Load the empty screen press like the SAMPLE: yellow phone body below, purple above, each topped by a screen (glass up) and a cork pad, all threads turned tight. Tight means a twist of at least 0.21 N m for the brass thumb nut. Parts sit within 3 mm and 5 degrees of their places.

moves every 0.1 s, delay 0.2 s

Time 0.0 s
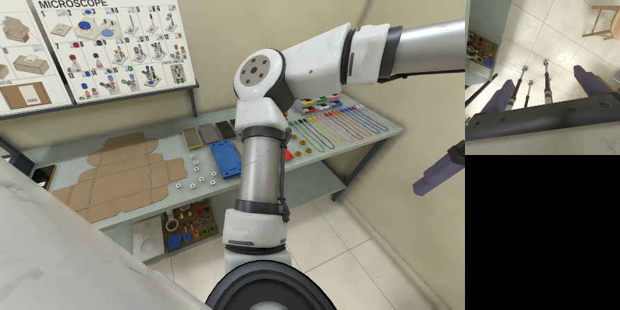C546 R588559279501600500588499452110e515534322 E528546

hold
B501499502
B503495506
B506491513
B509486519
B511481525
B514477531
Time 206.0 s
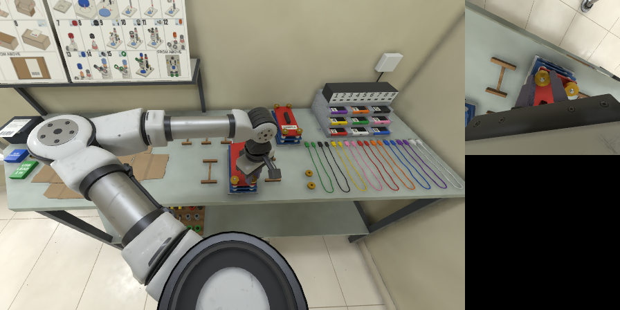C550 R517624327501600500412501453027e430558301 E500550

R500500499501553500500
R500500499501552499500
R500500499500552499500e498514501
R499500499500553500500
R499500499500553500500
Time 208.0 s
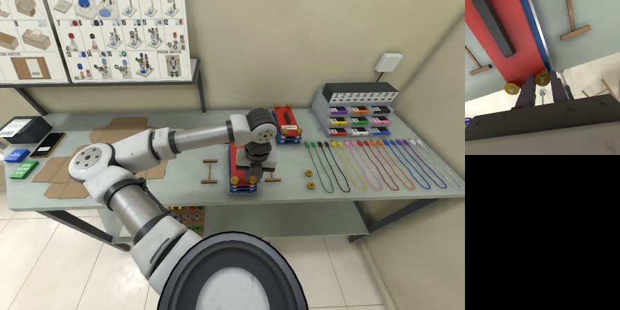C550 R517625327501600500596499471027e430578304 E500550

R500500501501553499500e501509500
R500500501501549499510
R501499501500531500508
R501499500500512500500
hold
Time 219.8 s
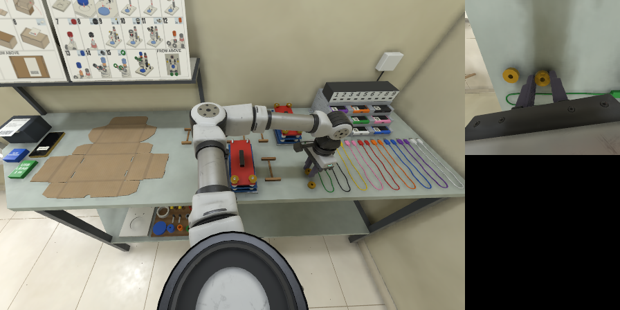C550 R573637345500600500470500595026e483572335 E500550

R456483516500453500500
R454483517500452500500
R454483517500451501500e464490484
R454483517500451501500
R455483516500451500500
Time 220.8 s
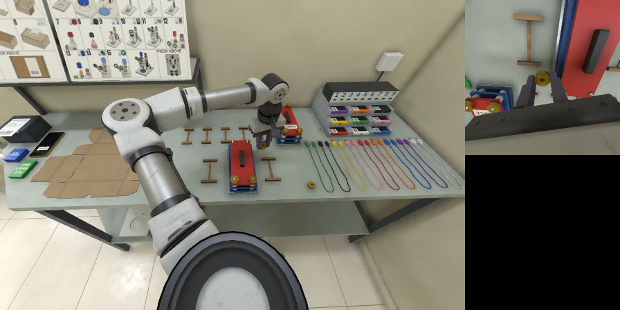C550 R524619363501600500412501452026e446558317 E500550

R457491516500454500500
R461496514499459500500e486496485
R472504510500472501500e490503491
R484509506500484501500e495504496
R494507503500493500500e498501498
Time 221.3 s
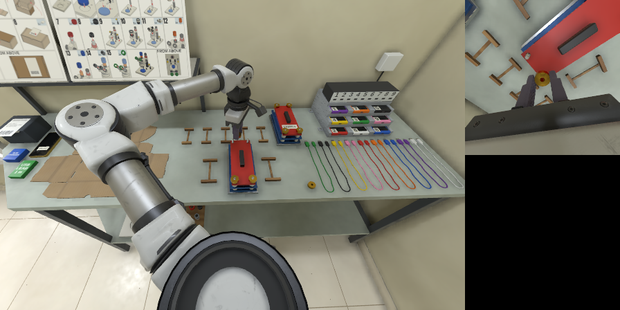C550 R503615371501600500470501404026e437555308 E500550

hold
R500500499
hold
hold
R499501500
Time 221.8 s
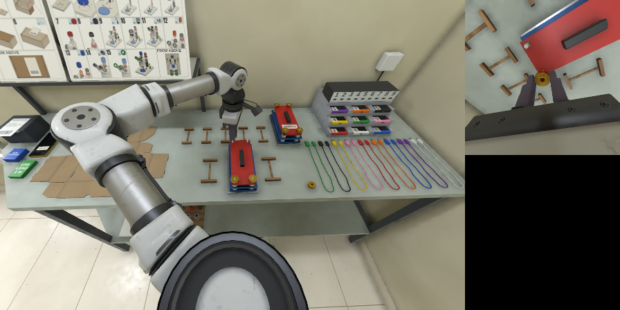C550 R501617371501600500476501403026e437555307 E500550

hold
R499502500
R499503500
R499504500
R500505500
R501505500
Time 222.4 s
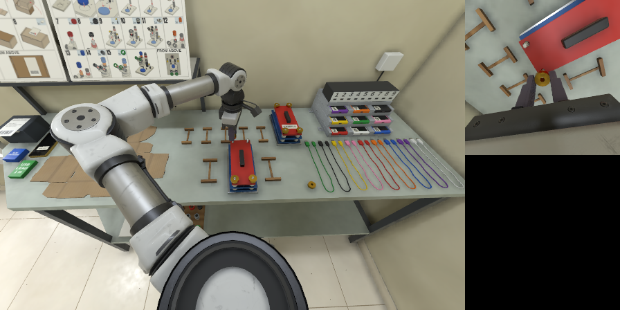C550 R501618371501600500476500403026e436556307 E500550

R501504500
R500502500
hold
hold
R500503500
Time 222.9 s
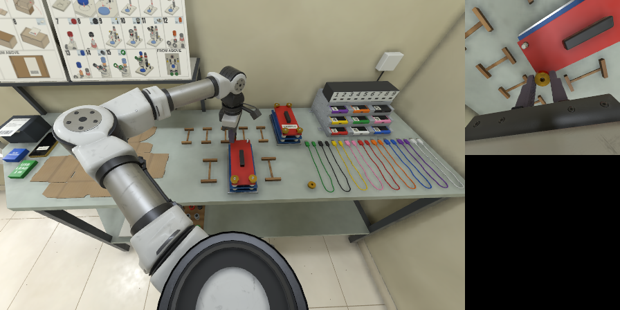C550 R501620371501600500476500403026e436556308 E500550

R500505500
R500506500
R500505500500503500500
R500503500500522500500
R500502500500542500500
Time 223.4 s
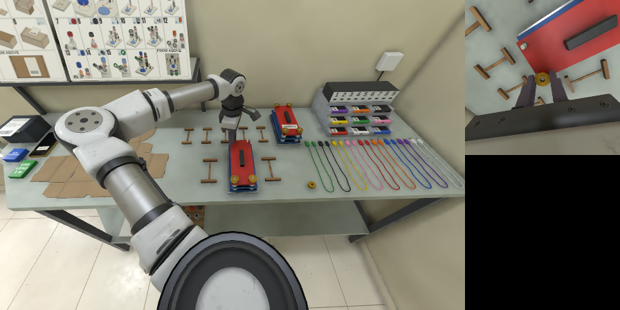C550 R501622371501600500475501403026e436557308 E500550

R500502500501550500500
R500502500501552500500
R500502500500553500500
R500502500500553499500
R500502500500553499500
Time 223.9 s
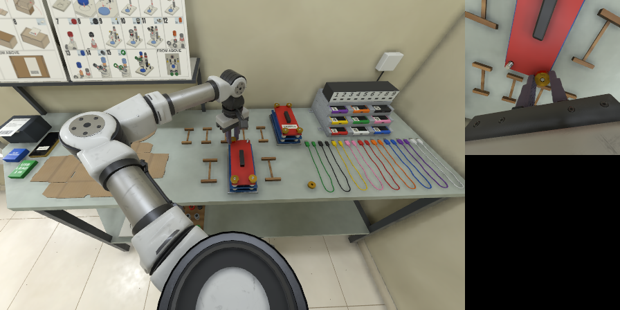C550 R501622371501600500409501458025e436561308 E500550

R500502500500553499500
R500502500501552499500e498510500
R500501500501552499500
R500501500500553499500
R500501500500553500500
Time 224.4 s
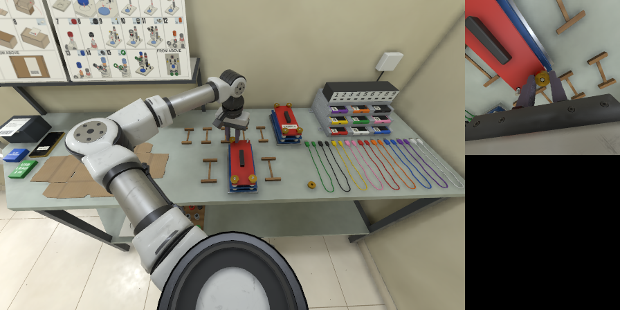C550 R501622371501600501414501551025e435565309 E500550

R500501500500552500500
R500501500500552499500
R500501500500553499500
R500501500501553500500
R500501500501552500500e499508500
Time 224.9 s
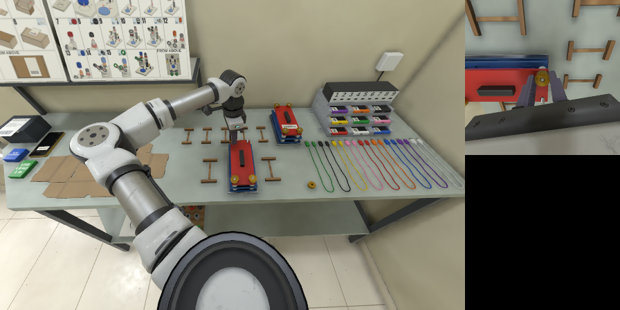C550 R501622371501600500496500600025e435568309 E500550

R500501500500552499500
R500501500500552499500
R500501500500553500500
R500501500501553500500
R500501500501552499500
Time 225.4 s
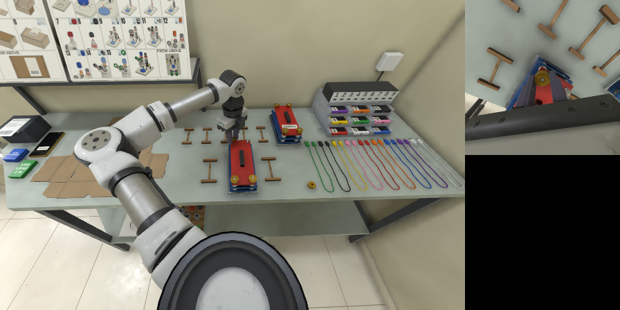C550 R501622371501600500581499559025e435570309 E500550

R500501500500552499500
R500501500500552500500
R500501500501552500500
R500501500500549499510
R500501500500532499500
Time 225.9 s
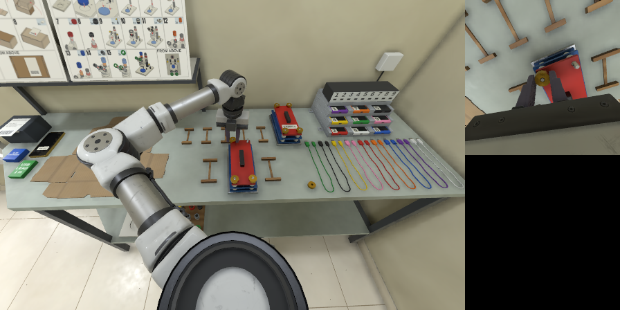C550 R501623371501600500594499467025e435572309 E500550

R500501500500513500500
hold
hold
hold
R500500500
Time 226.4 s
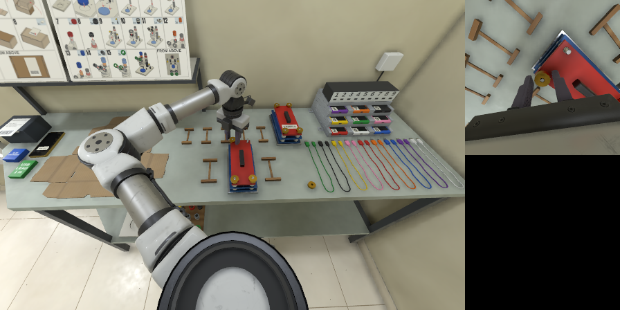C550 R501623371501600500581499441035e435572309 E500550

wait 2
R500500500500478500500e500502500
R500500500500456500500
R500500500500448500500
R500499500500448500500
R500500500500448500500
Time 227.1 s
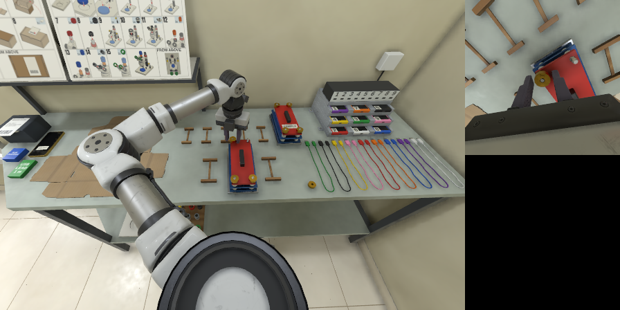C550 R501622371501600500599499488035e435572309 E500550

R500500500499448500500
R500500500499447500500e501498501
R500500500500447501500
R500500500500448501500
R500500500500448500500
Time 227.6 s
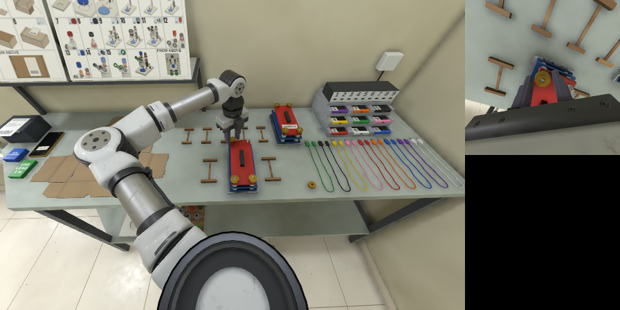C550 R501623371501600500565499576035e435570309 E500550

R500500500500447500500
R500500500500447500500e500499500
R500500500500448500500
R500500500499448500500
R500500500499448500500
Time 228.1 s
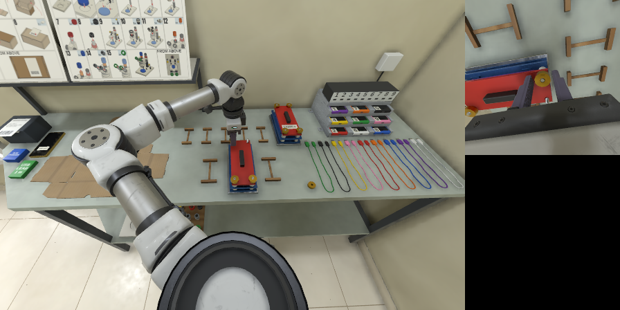C550 R501623371501600501473500596035e435569309 E500550

R500500500500448500500
R500500500500447501500
R500499500500447501500
R500499500500448500500
R500500500500448500500
